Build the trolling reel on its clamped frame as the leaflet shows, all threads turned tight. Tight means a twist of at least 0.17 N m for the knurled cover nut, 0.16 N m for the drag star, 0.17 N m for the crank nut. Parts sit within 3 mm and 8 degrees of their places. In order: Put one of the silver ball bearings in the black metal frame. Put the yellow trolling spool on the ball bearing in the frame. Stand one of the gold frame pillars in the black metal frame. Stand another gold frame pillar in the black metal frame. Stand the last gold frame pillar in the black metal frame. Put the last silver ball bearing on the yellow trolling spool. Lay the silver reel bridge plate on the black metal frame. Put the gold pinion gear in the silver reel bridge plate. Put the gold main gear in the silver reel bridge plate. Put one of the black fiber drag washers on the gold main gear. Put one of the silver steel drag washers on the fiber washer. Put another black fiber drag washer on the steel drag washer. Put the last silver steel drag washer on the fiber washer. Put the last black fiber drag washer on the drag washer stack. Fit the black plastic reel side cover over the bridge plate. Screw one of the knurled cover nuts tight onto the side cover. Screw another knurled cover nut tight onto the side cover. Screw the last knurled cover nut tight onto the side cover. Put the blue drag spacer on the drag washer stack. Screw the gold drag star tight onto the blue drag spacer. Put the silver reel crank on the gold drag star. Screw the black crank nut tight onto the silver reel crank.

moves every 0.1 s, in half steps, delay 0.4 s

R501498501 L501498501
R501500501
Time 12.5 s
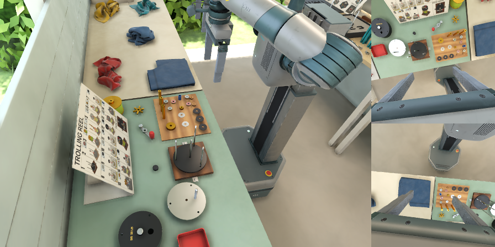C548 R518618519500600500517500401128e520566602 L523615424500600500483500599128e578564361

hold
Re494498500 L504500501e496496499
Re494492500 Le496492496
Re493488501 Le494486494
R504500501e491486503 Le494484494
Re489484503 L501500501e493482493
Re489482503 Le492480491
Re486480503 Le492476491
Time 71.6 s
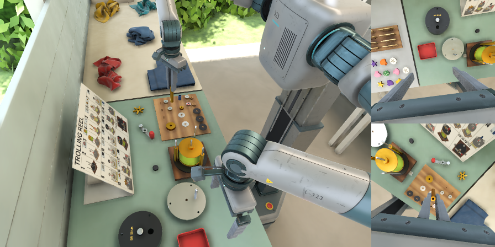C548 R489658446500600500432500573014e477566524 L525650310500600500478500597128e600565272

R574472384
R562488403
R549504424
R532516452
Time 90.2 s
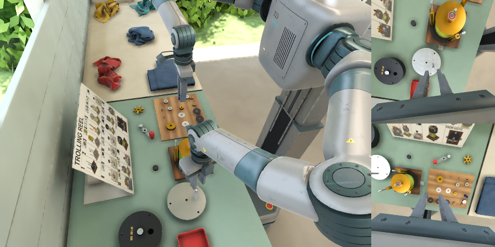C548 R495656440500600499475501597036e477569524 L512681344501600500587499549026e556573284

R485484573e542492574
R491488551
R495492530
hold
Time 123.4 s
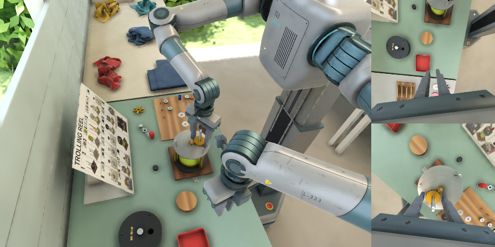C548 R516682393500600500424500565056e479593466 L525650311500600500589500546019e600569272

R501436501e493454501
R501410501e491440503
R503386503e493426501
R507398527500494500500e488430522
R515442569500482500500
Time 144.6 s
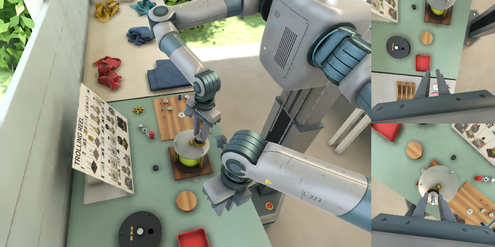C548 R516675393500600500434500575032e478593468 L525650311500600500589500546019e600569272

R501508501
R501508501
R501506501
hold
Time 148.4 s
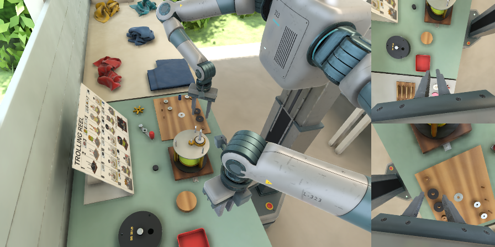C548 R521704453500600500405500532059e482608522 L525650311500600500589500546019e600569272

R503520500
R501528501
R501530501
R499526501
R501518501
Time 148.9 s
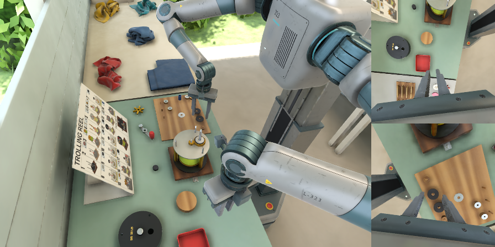C548 R521706453500600500405500532059e482609522 L525650311500600500589500546019e600569272

R501512501500500500460
R501506501500500500460
R501502501500500500460
R501500501499500501490
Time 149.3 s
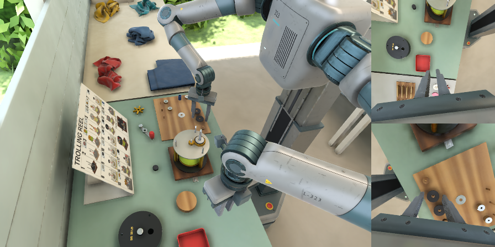C548 R521711452500600500405500532059e483612522 L525650311500600500589500546019e600569272

R501500501499500501490
R500500503500500500490
hold
hold
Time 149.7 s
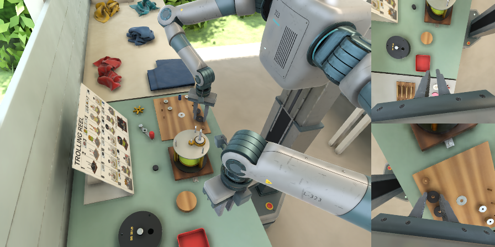C548 R521711452500600500405500532040e483613521 L525650311500600500589500546019e600569272

hold
hold
hold
R501486501
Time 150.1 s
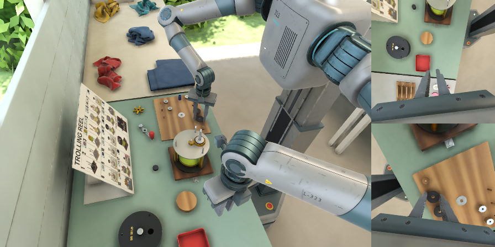C548 R521711452500600500405500532040e483613521 L525650311500600500589500546019e600569272

R501468501e492478500
R501440496497502500500e486460497
R502418487499504499500e480448491
R499394467500508500500e472436469
R498378443500510500500e468430442
R495372418500514500500e466424413
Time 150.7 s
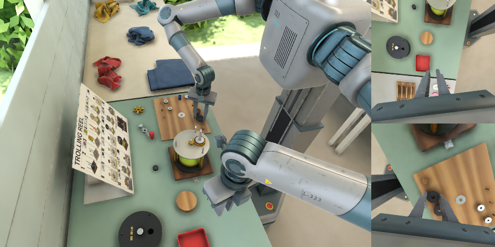C548 R521707452500600500405500532040e482610521 L525650311500600500589500546019e600569272

R493374398500516500500
R492380383500516500500
R492388371500516500500
R492396363500516500500e487432373
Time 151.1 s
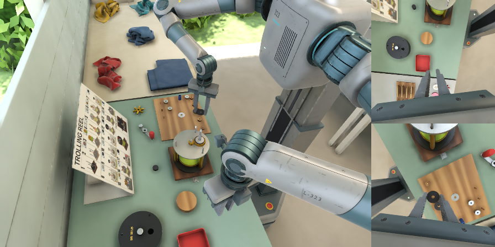C548 R520689444500600499407500537040e478599514 L525650311500600500589500546019e600569272

R490406358500516500500e497436368
R490418361499516499500
R492434368499514499500
R492458385497512500500
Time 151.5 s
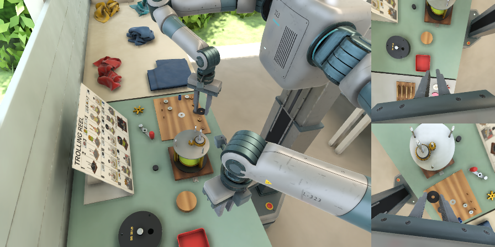C548 R518670424500600500411500546040e474588494 L525650310500600500589500546019e600568272

R494480405499508501500
R498500438
R499512467499504501500
R500512489
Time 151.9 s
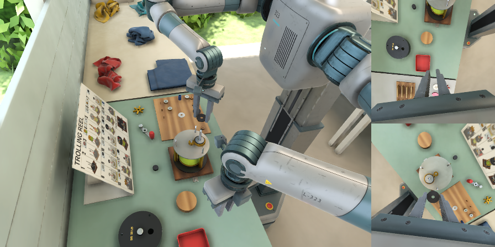C548 R516659402501600501415500553040e475581475 L525650310500600500589500546019e600569272

hold
R501502501
hold
hold
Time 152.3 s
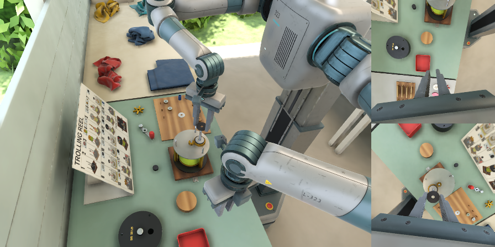C548 R516660393500600500417500555040e477582468 L525650310500600500589500546019e600568272

hold
R500500503
R500504503
R500508503
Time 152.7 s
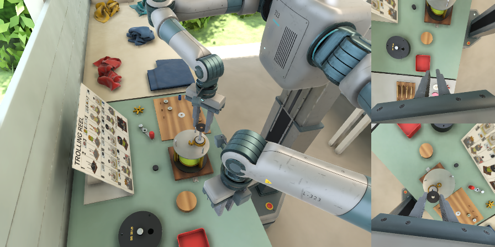C548 R516660393500600500417500556040e477582468 L525650311500600500589500546019e600569272

R501508501
R503508503
R503508503
R503508503
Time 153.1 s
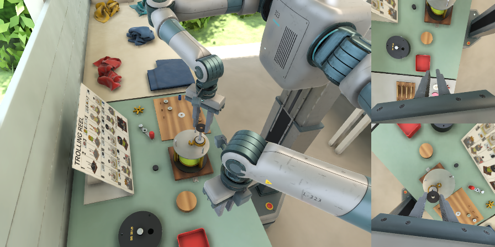C548 R516661393500600500417500556040e477582468 L525650311500600500589500546019e600569272

R503508503
R501508501
R500510503
R500512503
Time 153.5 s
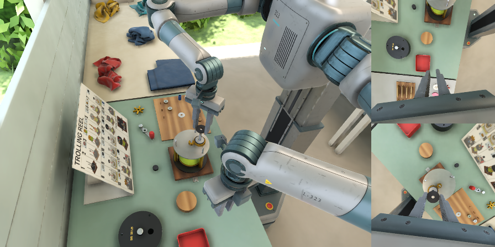C548 R516663393500600500417500556040e477584468 L525650310500600500589500546019e600569272

R501512504
R503514503
R503514503
R503514503
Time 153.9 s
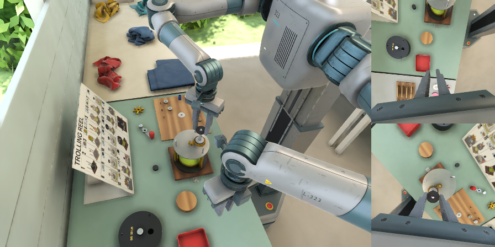C548 R516665393500600500417500556040e477585468 L525650311500600500589500546019e600569272

R503512503
R503512503
R501514501
R501514501
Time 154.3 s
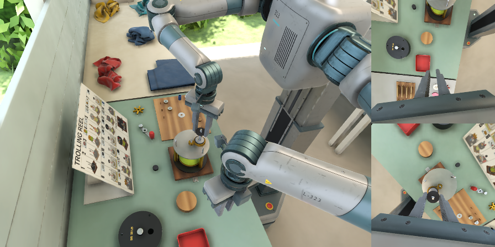C548 R516667393500600500417500556040e477586468 L525650311500600500589500546019e600569272

R501514501
R500514503
R501514504
R501514504
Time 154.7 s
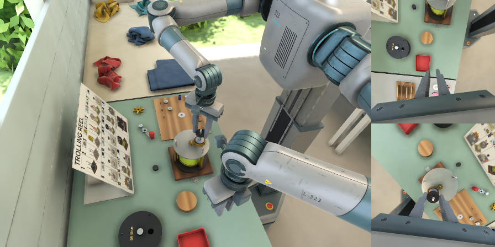C548 R516670393500600500417500556040e478588468 L525650311500600500589500546019e600569272

R503512503
R501512501
R501512501
R501514501
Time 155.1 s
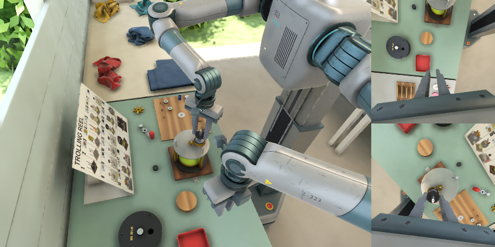C548 R516672393500600500417500556040e478590468 L525650311500600500589500546019e600569272

R501514501
R503514503
R503514503
R503512503
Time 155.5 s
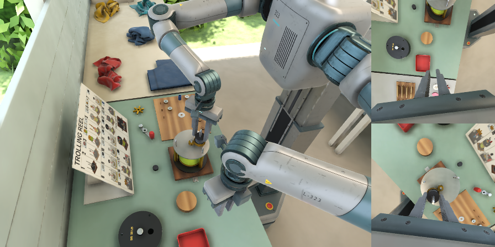C548 R516674393500600500417500556040e478592468 L525650310500600500589500546019e600569272

R501510504
R500508503
R500508503
hold
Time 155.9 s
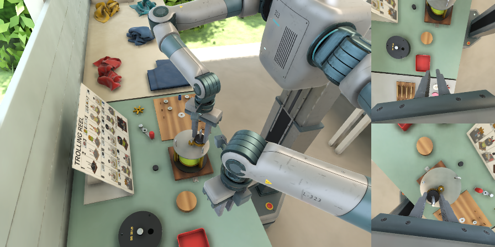C548 R516677393500600500417500556040e478593467 L525650311500600500589500546019e600569272

hold
hold
R503500503500500500512
hold
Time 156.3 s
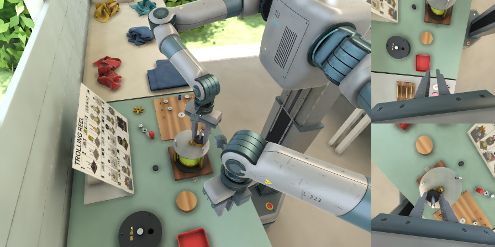C548 R516678393500600500417500556040e478594468 L525650311500600500589500546019e600569272

hold
R501498501
R501494501
R501482501
R501462501
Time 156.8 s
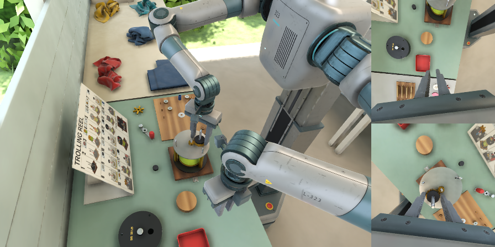C548 R516679393500600500417500556052e478594467 L525650310500600500589500546019e600569272

R501438501e494458497
R501416507e490438504
R498398521e487428518
R491402545
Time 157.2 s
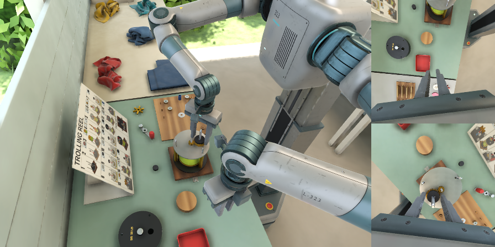C548 R516677393500600500417500556052e478593467 L525650311500600500589500546019e600569272

R479442587
R469490625
R463530648
R461552652
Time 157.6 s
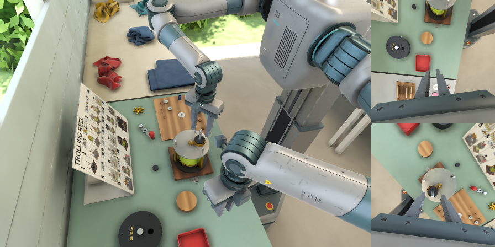C548 R515662395500600500417500556052e476582470 L525650310500600500589500546019e600568272

R463564651e504532653
R466574645e512534656
R467580641e522536652
R467590638e532542645
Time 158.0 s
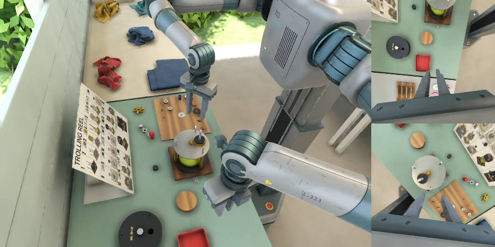C548 R509663416500600499417500556052e473583493 L525650311500600500589500546019e600568272

R469598631
R472606623
R475610606
R482610585
